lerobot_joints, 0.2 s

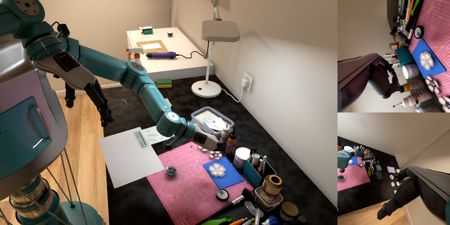R joints 128 2 -84 100 -95 97 -83, 403 71 443, 0 0 -100, 100 0 0, 96, tips 15 -12 123, 21 106 124, 4 106 125. L joints 52 48 -62 86 -3 -65 26, 614 436 135, 21 77 -60, -98 21 -7, 0, tips 18 -37 106, 20 -52 109, 7 -44 69. Torso joints 313. Camera 771 -201 754, -40 69 -60, 87 50 0
{"right_j1.pos": 127.5, "right_j2.pos": 2.0, "right_j3.pos": -84.1, "right_j4.pos": 99.9, "right_j5.pos": -95.4, "right_j6.pos": 96.6, "right_j7.pos": -82.7, "right_grip.pos": 100, "right_thumb_x.pos": 15.0, "right_thumb_y.pos": -12.0, "right_thumb_z.pos": 123.1, "right_index_x.pos": 21.2, "right_index_y.pos": 105.6, "right_index_z.pos": 124.3, "right_middle_x.pos": 4.0, "right_middle_y.pos": 106.3, "right_middle_z.pos": 125.3, "left_j1.pos": 52.3, "left_j2.pos": 47.5, "left_j3.pos": -62.2, "left_j4.pos": 85.9, "left_j5.pos": -3.5, "left_j6.pos": -64.8, "left_j7.pos": 26.0, "left_grip.pos": 0, "left_thumb_x.pos": 17.8, "left_thumb_y.pos": -36.9, "left_thumb_z.pos": 106.4, "left_index_x.pos": 19.5, "left_index_y.pos": -51.8, "left_index_z.pos": 108.6, "left_middle_x.pos": 6.6, "left_middle_y.pos": -43.6, "left_middle_z.pos": 68.7, "t1.pos": 313.0}

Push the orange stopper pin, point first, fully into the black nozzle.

{"right_j1.pos": 127.5, "right_j2.pos": 2.0, "right_j3.pos": -84.1, "right_j4.pos": 100.0, "right_j5.pos": -95.3, "right_j6.pos": 96.6, "right_j7.pos": -82.7, "right_grip.pos": 100, "right_thumb_x.pos": 15.0, "right_thumb_y.pos": -12.0, "right_thumb_z.pos": 123.1, "right_index_x.pos": 21.2, "right_index_y.pos": 105.6, "right_index_z.pos": 124.3, "right_middle_x.pos": 4.0, "right_middle_y.pos": 106.3, "right_middle_z.pos": 125.3, "left_j1.pos": 52.8, "left_j2.pos": 48.6, "left_j3.pos": -64.0, "left_j4.pos": 85.6, "left_j5.pos": -10.4, "left_j6.pos": -64.5, "left_j7.pos": 24.2, "left_grip.pos": 0, "left_thumb_x.pos": 18.3, "left_thumb_y.pos": -39.4, "left_thumb_z.pos": 105.3, "left_index_x.pos": 19.9, "left_index_y.pos": -48.8, "left_index_z.pos": 106.8, "left_middle_x.pos": 6.6, "left_middle_y.pos": -43.5, "left_middle_z.pos": 69.2, "t1.pos": 313.0}
